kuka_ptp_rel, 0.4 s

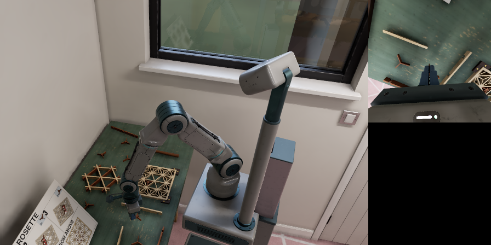R joints -44 36 -9 124 15 22 -20, 392 241 913, -1 0 -100, 68 -74 0, 2. Torso joints 613. Base. Camera -64 968 2064, 25 -76 -59, -94 -35 5

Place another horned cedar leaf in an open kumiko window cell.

PTP_REL {A1 5.30, A2 -2.83, A3 -2.05, A4 3.30, A5 -0.54, A6 1.63, A7 -6.03}
GRIP(0.2)
